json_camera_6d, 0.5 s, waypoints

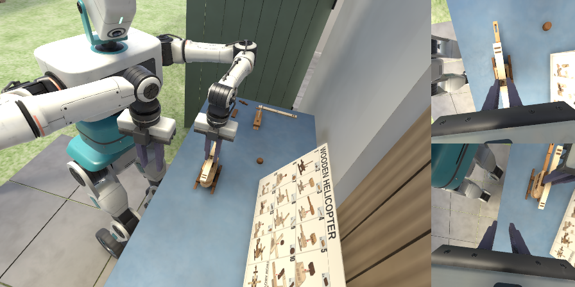R -180 59 667, -11 70 70, 97 23 -8, 34. L -15 48 834, -11 70 70, 96 26 -11, 19. Base. Camera 733, 11 -71 -69
{"right": {"position": [-0.180, 0.059, 0.667], "rotation": [0.212, -0.673, 0.709, 0.971, 0.225, -0.077], "gripper": 0.034}, "left": {"position": [-0.015, 0.048, 0.834], "rotation": [0.259, -0.662, 0.703, 0.959, 0.261, -0.107], "gripper": 0.019}, "base": [0.000, 0.000, 0.000]}

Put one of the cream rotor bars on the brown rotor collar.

{"right": {"position": [-0.180, 0.059, 0.667], "rotation": [0.213, -0.672, 0.710, 0.971, 0.224, -0.080], "gripper": 0.035}, "left": {"position": [-0.015, 0.047, 0.834], "rotation": [0.267, -0.660, 0.702, 0.957, 0.267, -0.113], "gripper": 0.033}, "base": [0.000, 0.000, 0.000]}
